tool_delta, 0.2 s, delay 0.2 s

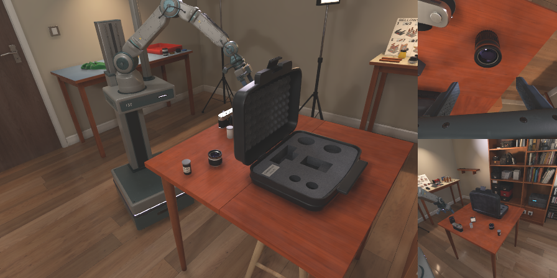R 191 441 1296, 44 88 -18, 38 0 92, 90. Base. Camera 1342, -3 49 87, 100 7 0

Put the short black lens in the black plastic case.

R514502532500500500490
